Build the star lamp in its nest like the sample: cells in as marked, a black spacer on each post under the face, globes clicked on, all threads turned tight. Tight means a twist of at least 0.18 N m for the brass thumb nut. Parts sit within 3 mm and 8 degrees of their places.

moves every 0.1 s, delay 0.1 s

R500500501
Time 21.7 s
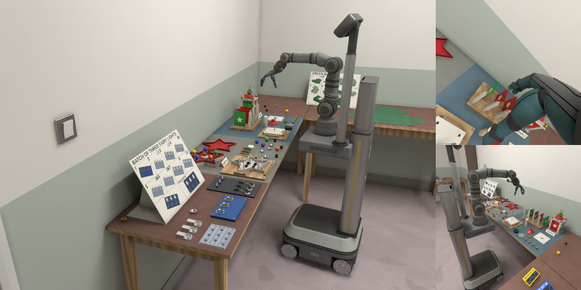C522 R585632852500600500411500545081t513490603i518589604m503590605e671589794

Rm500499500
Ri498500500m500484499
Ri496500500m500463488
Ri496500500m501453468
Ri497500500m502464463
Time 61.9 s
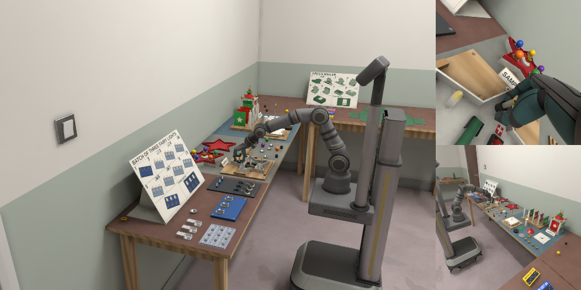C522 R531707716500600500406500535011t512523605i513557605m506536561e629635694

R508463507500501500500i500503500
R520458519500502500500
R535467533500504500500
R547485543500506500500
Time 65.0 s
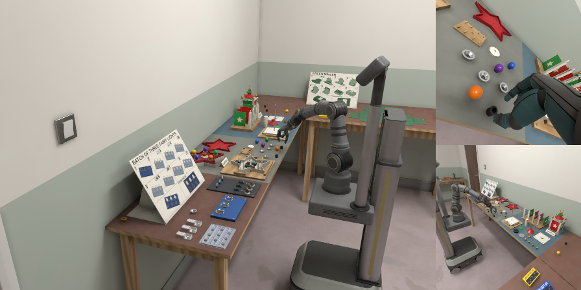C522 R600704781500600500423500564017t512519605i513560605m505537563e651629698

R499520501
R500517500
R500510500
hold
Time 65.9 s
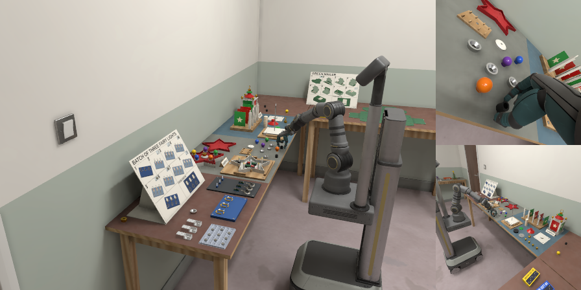C522 R600711781500600500423500564013t513522605i513558605m505537563e649630702

Rt500505500i500495500
Rt500505500i500495500
Rt500505500i500494500
Rt500504499i500496499m501499499
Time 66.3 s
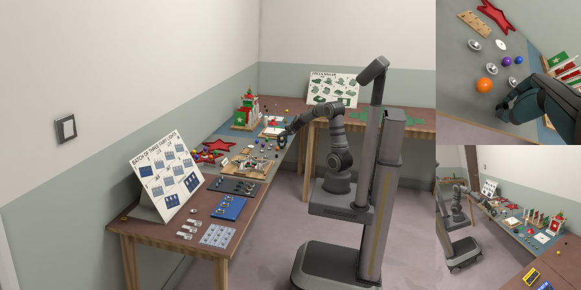C522 R600711781500600500423500564005t513527605i513553606m505537563e649630702

Rt500508497i501491497m501499497
Rt501514495i502487495
Rt501514495i502487495m500500497
Rt501515495i502486495m500500497
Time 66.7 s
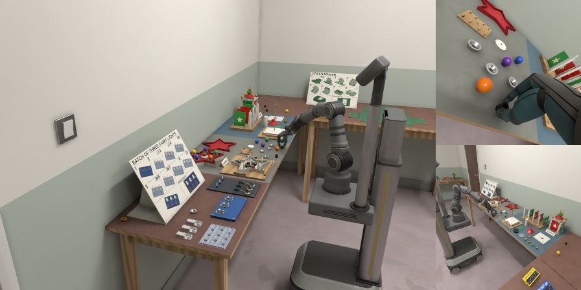C522 R600711781500600500423500564003t513528605i513551605m506536561e649630702

hold
Rm500500497
hold
hold
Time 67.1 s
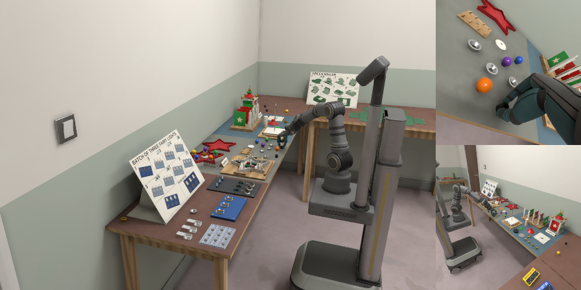C522 R600711781500600500423500564003t512528605i513551605m506537557e649630702

R499484499t502515495m500500497
R496470495500501500500
R488462479500502500500
R479466462500503500500
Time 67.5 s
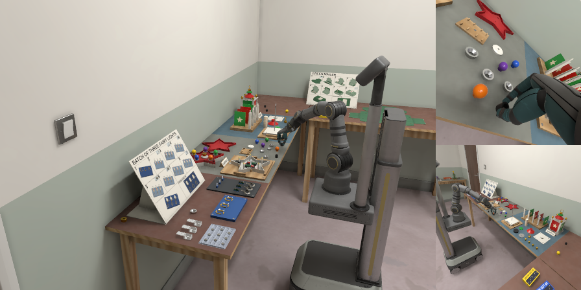C522 R599704780500600500424500565003t512528605i513551605m506537554e650630699

R470476446500504500500m500501499
R466486438500504500500
R464492434499504500500
R464494434499505500500e509500472
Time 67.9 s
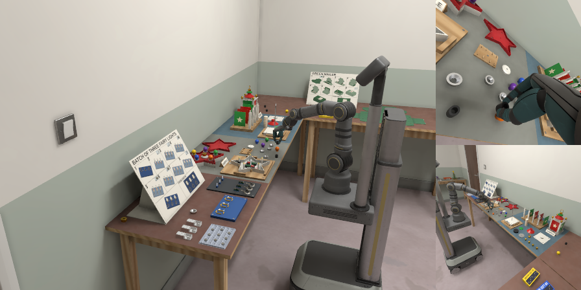C522 R589696759500600500427500568003t512528605i513551605m506538553e657627687

R463494434499505500500
R463494434500506500500
R463494433499505500500
R464494434499505500500
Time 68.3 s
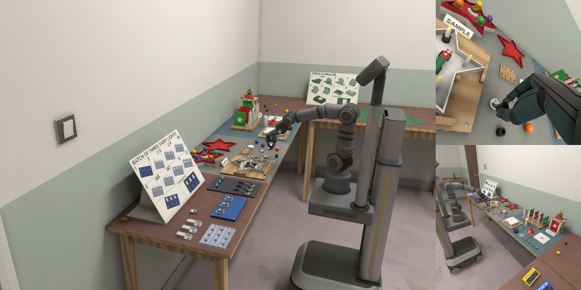C522 R575694734500600501431500573003t512528605i513551605m506538553e660628677

R464494436499504500500
R465495438499504500500
R469496445499503501500
R474498453
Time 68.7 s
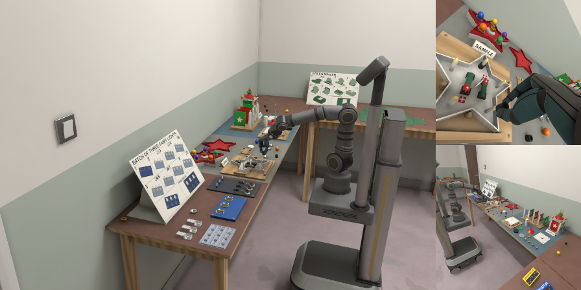C522 R562692709501600500435500576003t512528605i513551605m506538553e657628677

R481504466
R487509478
R494508490
R498504496
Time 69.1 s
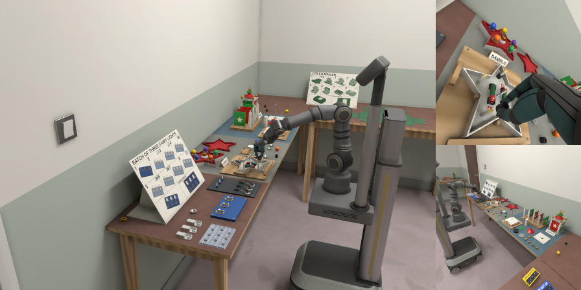C522 R556693697500600500436500577003t512528605i513551605m506538553e651628682

hold
hold
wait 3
R500500502
R500500503
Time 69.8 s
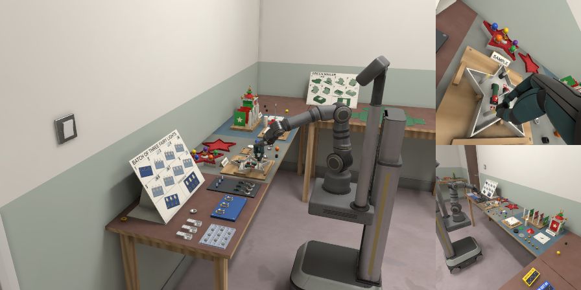C522 R556694696500600500436500577003t512528605i513551605m506538553e650628683

hold
hold
hold
R500508499
R499517499
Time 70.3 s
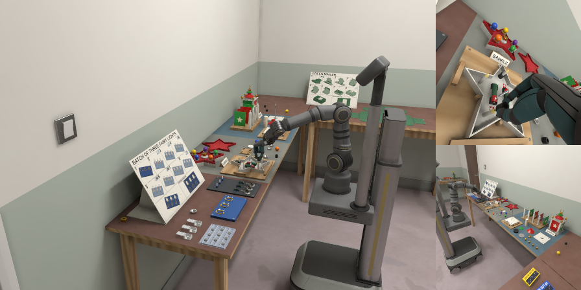C522 R556694697500600500436500577003t512528605i513551605m506538553e651628683

R499524499
R499525500
R500524500
R500521500t503511497i502490497
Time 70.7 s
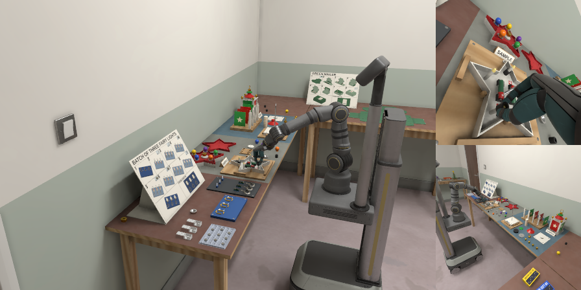C522 R555702696500600500436500577003t512528605i513551605m506538553e648628685

R501514501t501504499i501496499
R500506501t500499500i500501500
Rt499499500
Rt499498500i499502500
